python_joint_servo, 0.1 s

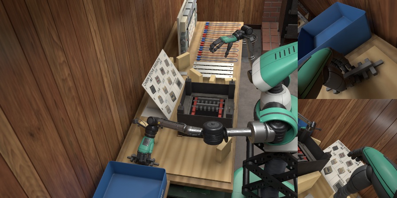R joints 25 48 53 124 99 -97 -8, 362 -362 314, 47 33 -82, 68 46 57, 96, tips 15 -12 123, 21 106 124, 4 106 125, -13 107 122, -28 104 102. L joints 102 19 -108 39 63 -84 110, 715 323 48, 17 4 -98, -12 -99 -6, 22, tips 15 -28 125, 21 -66 125, 4 -65 125, -12 -66 121, -27 -68 109. Torso joints 226. Base. Camera 258 1339 1360, 26 -73 -63, -96 -25 -11
right.servo_j([0.436, 0.843, 0.917, 2.167, 1.731, -1.696, -0.139])
right.gripper.move(0.096)
right.move_thumb(0.015, -0.012, 0.123)
right.move_index(0.021, 0.106, 0.124)
right.move_middle(0.004, 0.106, 0.125)
right.move_ring(-0.013, 0.107, 0.122)
right.move_little(-0.028, 0.104, 0.102)
left.servo_j([1.774, 0.337, -1.877, 0.688, 1.107, -1.471, 1.920])
left.gripper.move(0.022)
left.move_thumb(0.015, -0.028, 0.125)
left.move_index(0.021, -0.066, 0.125)
left.move_middle(0.004, -0.065, 0.125)
left.move_ring(-0.012, -0.066, 0.121)
left.move_little(-0.027, -0.068, 0.109)
torso.move(0.226)
base.move(0.000, 0.000, 0.000)

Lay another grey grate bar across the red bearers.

right.servo_j([0.436, 0.844, 0.915, 2.166, 1.730, -1.694, -0.140])
left.servo_j([1.764, 0.329, -1.875, 0.672, 1.105, -1.464, 1.917])
left.gripper.move(0.023)
left.move_index(0.020, -0.066, 0.126)
left.move_middle(0.004, -0.065, 0.126)
